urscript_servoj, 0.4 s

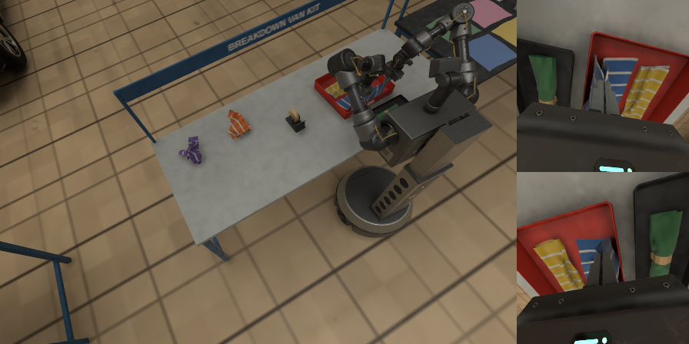R joints 125 22 -110 129 -67 13 101, 434 -151 130, 14 1 -99, -99 -7 -14, 2. L joints 129 8 -110 124 -61 18 119, 419 67 140, 14 1 -99, 99 7 14, 1. Torso joints 604. Base. Camera -370 970 1407, 44 -12 -89, -44 -90 -9
servoj([2.1807, 0.3917, -1.9144, 2.2567, -1.1737, 0.2333, 1.7696]) # right
rq_move(250) # right
servoj([2.2514, 0.1377, -1.9175, 2.1596, -1.0680, 0.3071, 2.0694]) # left
rq_move(253) # left
set_torso([0.604])
set_base([0.000, 0.000, 0.0000])

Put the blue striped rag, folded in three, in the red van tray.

servoj([2.1595, 0.3942, -1.9248, 2.2056, -1.1727, 0.2701, 1.7292]) # right
rq_move(242) # right
servoj([2.2274, 0.1504, -1.9333, 2.1157, -1.0611, 0.3317, 2.0017]) # left
rq_move(255) # left
set_base([0.000, 0.000, -0.0005])
